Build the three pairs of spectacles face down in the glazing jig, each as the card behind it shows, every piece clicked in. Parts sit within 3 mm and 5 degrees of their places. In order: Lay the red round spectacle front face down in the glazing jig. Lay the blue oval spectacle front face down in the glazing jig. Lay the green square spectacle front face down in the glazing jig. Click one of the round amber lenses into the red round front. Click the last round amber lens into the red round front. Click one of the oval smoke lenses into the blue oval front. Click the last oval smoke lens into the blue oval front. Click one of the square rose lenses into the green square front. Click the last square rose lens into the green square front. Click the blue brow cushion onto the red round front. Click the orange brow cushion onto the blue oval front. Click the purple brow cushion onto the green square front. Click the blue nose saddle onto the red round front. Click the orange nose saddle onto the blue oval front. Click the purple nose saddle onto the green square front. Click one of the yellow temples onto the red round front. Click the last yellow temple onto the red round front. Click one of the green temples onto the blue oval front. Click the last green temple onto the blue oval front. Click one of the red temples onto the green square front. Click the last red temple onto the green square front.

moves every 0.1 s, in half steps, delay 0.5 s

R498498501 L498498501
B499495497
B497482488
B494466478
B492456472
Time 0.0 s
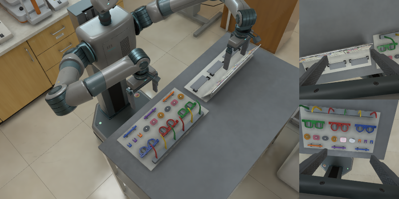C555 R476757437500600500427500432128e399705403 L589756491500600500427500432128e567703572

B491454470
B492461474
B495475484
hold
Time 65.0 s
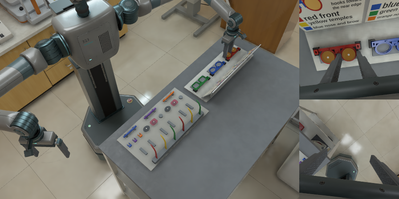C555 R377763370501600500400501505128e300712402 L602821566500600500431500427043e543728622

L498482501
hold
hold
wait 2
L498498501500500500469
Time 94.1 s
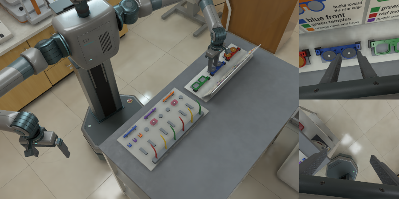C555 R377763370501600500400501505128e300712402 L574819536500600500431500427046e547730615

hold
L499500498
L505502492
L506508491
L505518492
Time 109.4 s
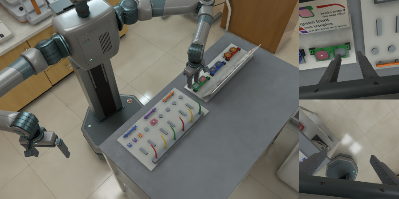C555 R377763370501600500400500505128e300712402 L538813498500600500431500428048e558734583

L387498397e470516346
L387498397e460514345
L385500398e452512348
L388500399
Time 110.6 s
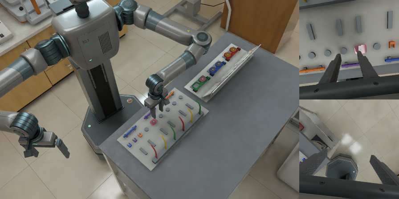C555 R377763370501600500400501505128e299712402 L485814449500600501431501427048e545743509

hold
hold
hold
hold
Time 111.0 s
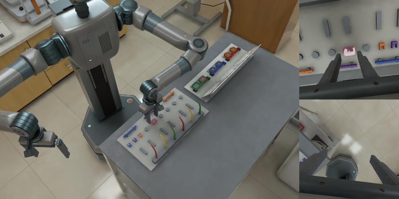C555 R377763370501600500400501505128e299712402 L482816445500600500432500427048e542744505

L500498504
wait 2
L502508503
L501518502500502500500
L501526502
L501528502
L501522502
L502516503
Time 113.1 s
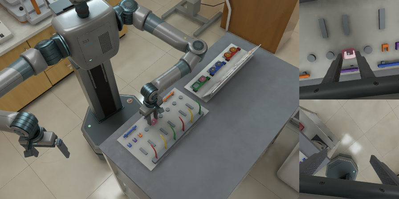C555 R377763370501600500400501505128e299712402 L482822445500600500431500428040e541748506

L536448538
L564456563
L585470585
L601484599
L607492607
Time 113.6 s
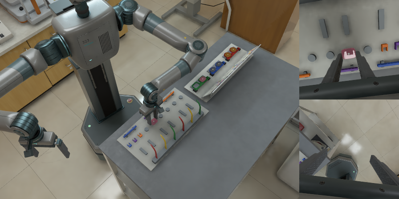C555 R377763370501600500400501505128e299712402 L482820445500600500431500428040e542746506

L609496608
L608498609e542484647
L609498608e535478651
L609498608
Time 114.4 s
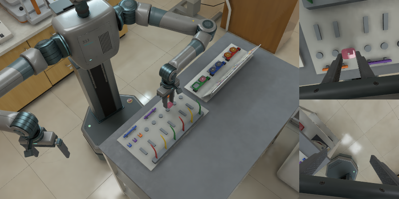C555 R377763370501600500400501505128e299712402 L508813471500600500431499428040e558739544

L603508602
L594516594
L570528572501500497500
L547532548
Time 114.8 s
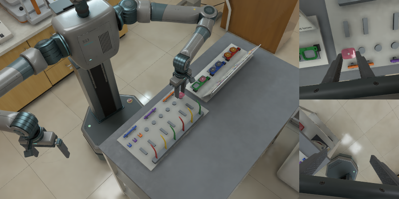C555 R377763370501600500400501505128e299712402 L523813485499600500431499428040e560737562

L524528527
hold
hold
hold
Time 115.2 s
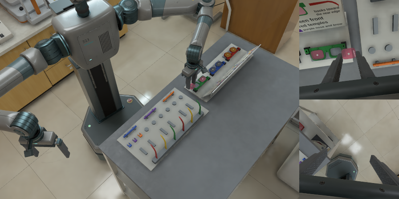C555 R377763370501600500400501505128e299712402 L540814501499600500431499428040e558735583

L499498503
hold
hold
L500502500
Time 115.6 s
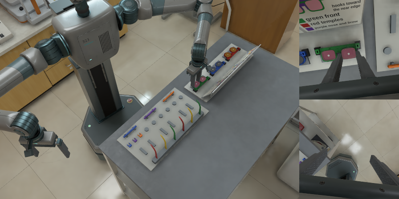C555 R377763370501600500400501505128e299712402 L546819507500600500431500428040e557736590

L500504500e502496489
L498508501501500502500
L498508501
L498508501
L498508501
L499506503
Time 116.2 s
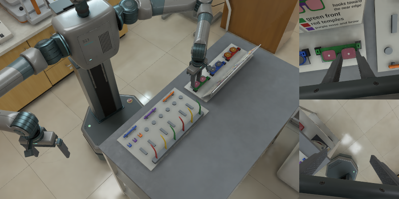C555 R377763370501600500400501505128e299712402 L546819507500600500431500428040e557736590

L499504503500500500510
L499504503500500500505
hold
hold
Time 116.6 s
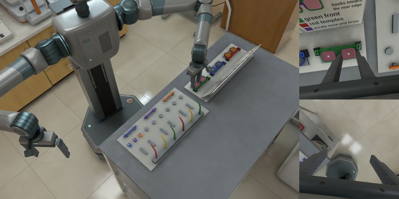C555 R377763370501600500400501505128e299712402 L546821507499600500431500428040e557735589

L499502503
L499492503
L499482503
L499480503
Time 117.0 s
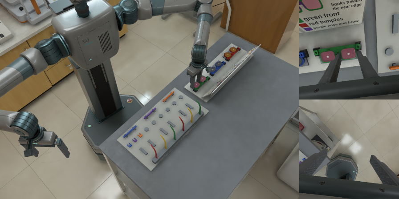C555 R377763370501600500400501505128e299712402 L546821507500600500431500428045e557735589

hold
hold
hold
hold
hold
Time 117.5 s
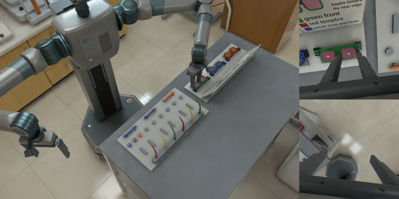C555 R377763370501600500400501505128e300712402 L546820507500600500431500428045e557735589

hold
hold
L498498501
hold
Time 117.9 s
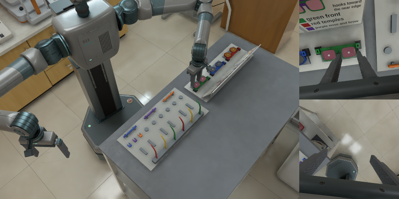C555 R377763370501600500400501505128e299712402 L546818507500600500431500428045e557735590

hold
L498498501500500500467
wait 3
L503500498
L509502492
L511510491
L508518495
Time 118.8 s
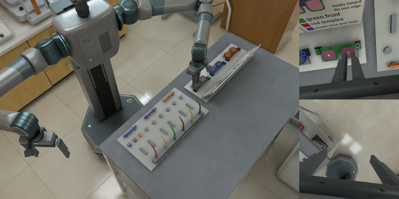C555 R377763370501600500400501505128e299712402 L546818507500600501431500428012e557735589

L503528498
L500536500
L500542500
hold
L501530502
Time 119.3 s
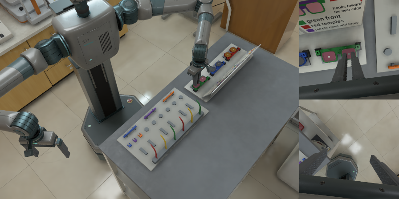C555 R377763370501600500400501505128e299712402 L547819505499600501431500428012e557735588

L501510502
L501500502
L501498502
hold
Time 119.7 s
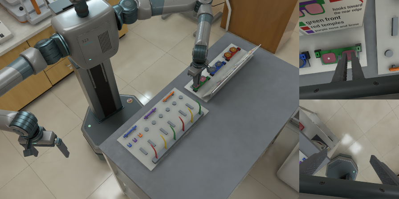C555 R376763370501600500400501505128e300712402 L547820505500600500431500428012e557736588

hold
hold
hold
hold
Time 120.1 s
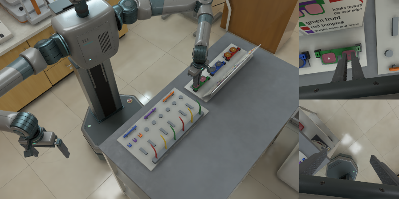C555 R377763370501600500400501505128e300712401 L547820505499600501431500428012e557736588

hold
hold
hold
hold
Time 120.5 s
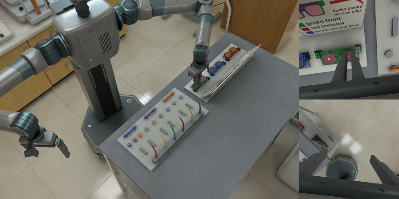C555 R377763370501600500400501505128e299712402 L547820505499600501431500428012e557736588

L498484504
L496470500
L481462489
L464462473
L440472455500508500500e513496442
L422480441500516500508e515498419
L408490431500530500500
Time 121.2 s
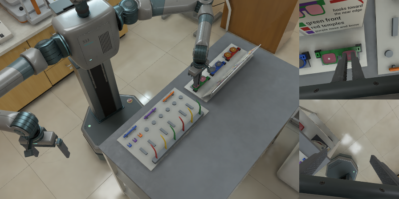C555 R377763370501600500400501505128e299712402 L547820505500600501431500428012e557736588

L402494425500540500500
L399496424500548500500
L399498424498552501500
L399498424498552501500
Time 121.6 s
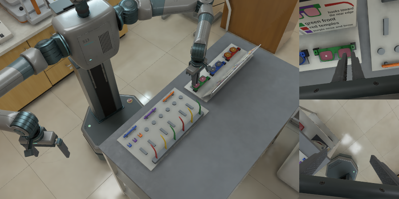C555 R377763370501600500400501505128e299712402 L543814502500600500430500428012e558734585

L399500424498552501500e491512375
L399498424500552500500e486510371
L399498424500552500500e479504366
L399498424500554500500
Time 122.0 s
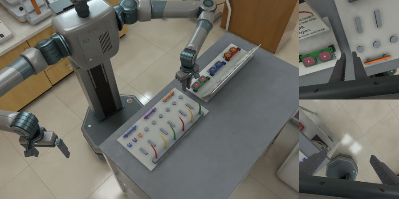C555 R377763370501600500400501505128e299712402 L529813491500600501418501442020e560735569

L398498425498554501500
L398498425498552501500
L399498424498552501500
L399498424498552501500
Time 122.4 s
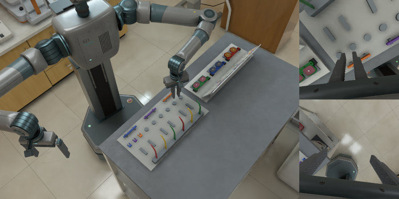C555 R377763370501600500400501505128e299712402 L511813477500600501404500471020e558738544

L399498424498552501500
L400498426498552501500
L400498426498552501500e431500388
L400498426498552501500e425496391
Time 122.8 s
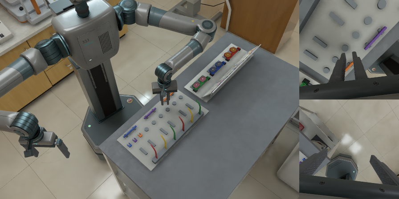C555 R377763370501600500400501505128e299712402 L498813466500600501400500496020e554738529

L400498426498552501500
L400500426498552501500
L401502428498552501500
L409504432497546499500
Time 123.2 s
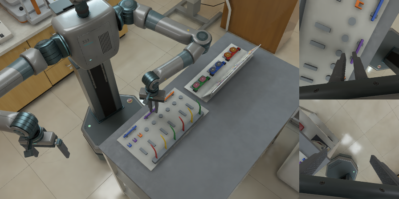C555 R377763370501600500400501505128e299712402 L482813454500600501403500524020e546740510

L419508440497536499500
L438512454497522499500
L456516469498512501500
L476512485
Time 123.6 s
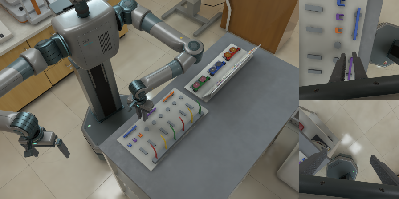C555 R377763370501600500400501505128e299712402 L467813442500600501413500550020e534739493

hold
hold
L498500501
hold
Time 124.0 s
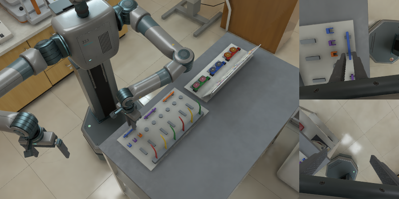C555 R377763370501600500400501505128e299712402 L453814432500600500426500567020e522740482

hold
hold
hold
L502498503
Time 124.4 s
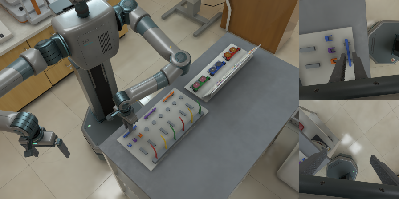C555 R377763370501600500400501505128e299712402 L450816430500600500428500569020e519741480

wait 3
L503508501
L503516501
L503524501
L501526502
L501522502
L499516503
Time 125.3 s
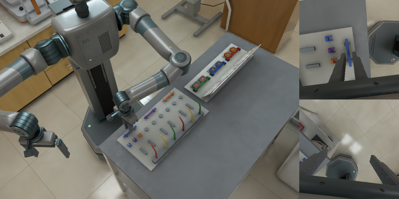C555 R377763370501600500400501505128e299712402 L450816429500600500428500569020e519742480

hold
hold
hold
L502500503500498500480
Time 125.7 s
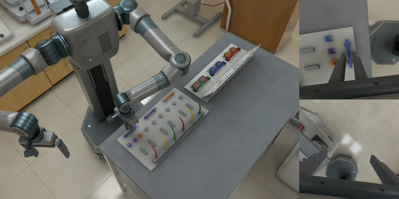C555 R377763370501600500400501505128e299712402 L451819429500600500428500569020e519743480

hold
hold
L499498503
hold
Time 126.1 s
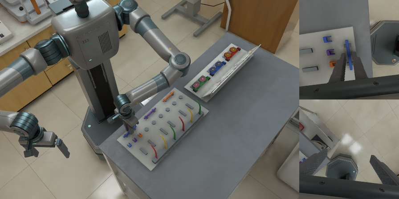C555 R377763370501600500400501505128e299712402 L451822429500600500428500569020e519745480

hold
hold
hold
hold
hold
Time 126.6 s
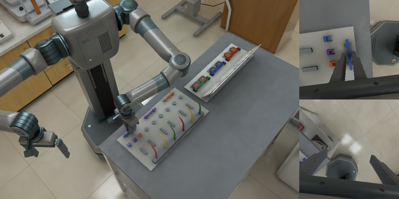C555 R377763370501600500400501505128e299712402 L451822429500600500427500568007e519745480

L501484502
L503468505e502476496
L522454519
L542450540
L571460563
L595472582
L611486595
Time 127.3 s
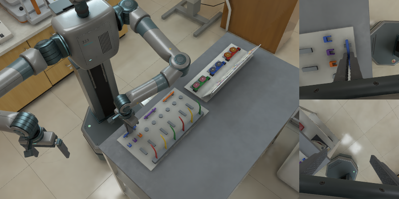C555 R377763370501600500400501505128e299712402 L451821429500600500427500568006e519745480

L617492601
L616496604e590488618
L616498604e585486626
L616498604502502499500e581484634
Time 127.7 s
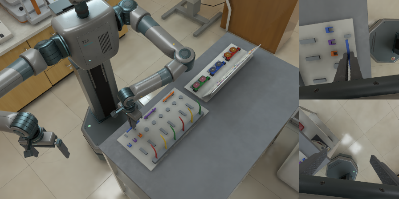C555 R377763370501600500400501505128e299712402 L457814435500600500427500568006e524740484

L619500604
L619498604
L618498603
L618498603
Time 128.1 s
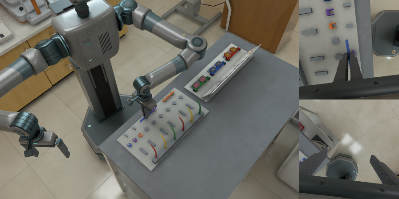C555 R377763370501600500400501505128e299712402 L478813452500600499427500568006e543738506

L618498603
L619500604e528482658
L619500604
L618498603
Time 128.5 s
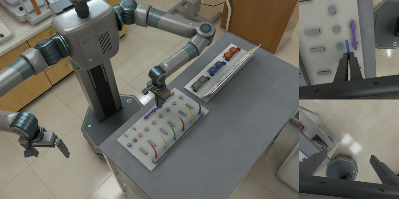C555 R377763370501600500400501505128e299712402 L496813468500600500428500569006e555736529

L618498603
L618498603
L617500605
L616500604
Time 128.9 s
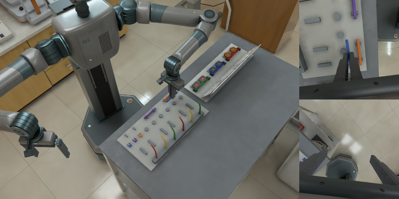C555 R377763370501600500400501505128e299712402 L512813481499600500428500569006e559735548

L616498604
L618498603
L618498603
L618498603
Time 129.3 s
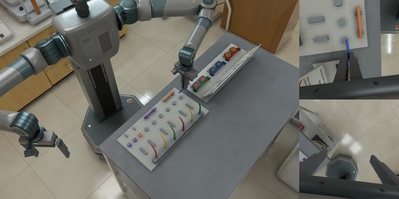C555 R377763370501600500400501505128e299712402 L531813497499600500428499569006e560732573

L616498604
L618498603
L618498603
L618498603
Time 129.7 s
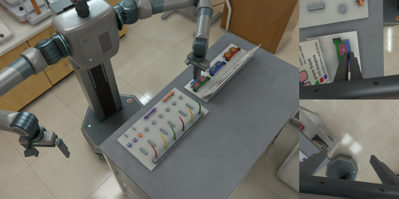C555 R377763370501600500400501505128e299712402 L551813514499600500428499569006e554730598

L616498604501500497500
L616498604
L616498604
L616498604
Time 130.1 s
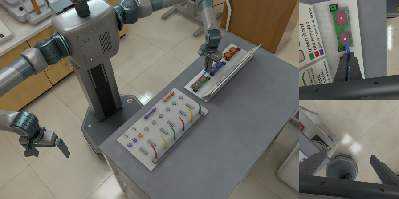C555 R377763370501600500400501505128e299712402 L570813530499600500428499569006e549729611

L615500602
L609504596
L601510587
L579518568
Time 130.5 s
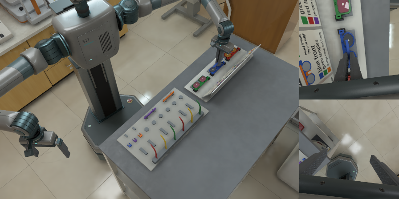C555 R377763370501600500400501505128e299712402 L588813546499600500428499569006e546728618

L556524550
L530520528
hold
L503504505
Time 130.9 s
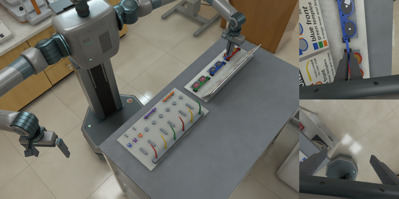C555 R377763370501600500400501505128e299712402 L604814559499600500427499569006e545728619

hold
hold
hold
hold
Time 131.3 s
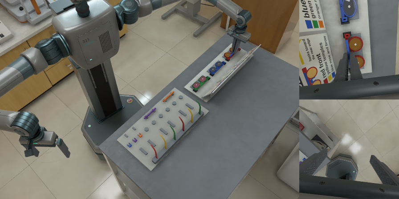C555 R377763370501600500400501505128e299712402 L613817567500600500427500569006e546729616

hold
L494496499
hold
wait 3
L500502500
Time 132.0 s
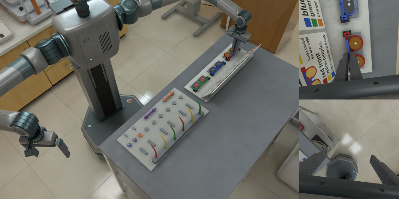C555 R377763370501600500400501505128e299712402 L613818567500600500427500569006e546729616

L500504500
L500508500500498500500
L498510501
L498510501
L498512501
L497514499
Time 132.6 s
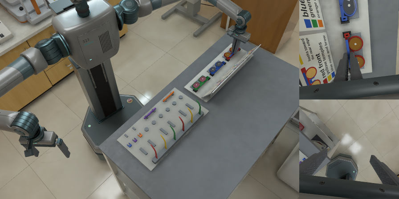C555 R377763370501600500400501505128e300712402 L613818567500600500427500569006e546729616

L498516501
hold
L498514501
L498506501
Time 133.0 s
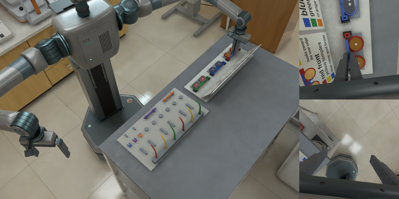C555 R377763370501600500400501505128e300712402 L613819567500600500427500568006e547729616

L498498501
hold
hold
hold
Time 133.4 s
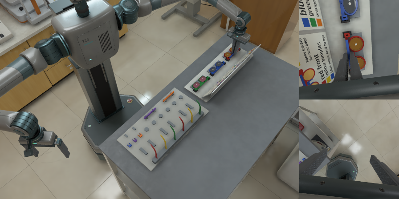C555 R377763370501600500400501505128e300712401 L613820567500600500427500568006e547730615

hold
L497496499499500498510
L497496499500500500508
hold
